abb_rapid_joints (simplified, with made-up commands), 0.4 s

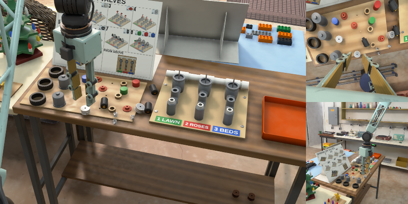R joints 16 45 110 1 24 29, 732 -193 880, 0 0 -100, -71 -70 -1, 46. Torso joints 177. Base. Camera -273 -190 1662, 75 -18 -63, -21 -98 3
MoveAbsJ [15.5,45.4,110.5,0.6,24.0,29.2], v10, fine, tool0;
g_MoveTo 45.8;
Set_torso [177.1];
Set_base [0.0,0.0,0.0];

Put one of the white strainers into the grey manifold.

MoveAbsJ [15.6,47.7,110.6,0.7,21.6,29.0], v80, fine, tool0;
Set_base [0.1,0.2,0.0];
